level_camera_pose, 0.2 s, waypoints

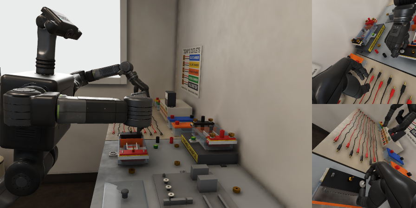R -73 379 1143, 0 100 1, 12 -1 99, 15, tips 17 25 106, 17 68 107, 6 44 73, -10 41 64, -22 40 58. L -82 250 1335, 0 100 0, -92 0 39, 15, tips 15 -32 124, 24 -62 126, 6 -62 125, -10 -40 66, -22 -39 60. Base. Camera 442, 0 19 98, 100 -3 0
R482595536500600501512499599015t500500500i500500500m500500500r500500500l500500500 L479563584500600500408500539015t500500500i500500500m500500500r500500500l500500500 B500500500

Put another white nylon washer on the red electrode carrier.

R482590534500600500513500599016r500500502l500500501 Ll500500499
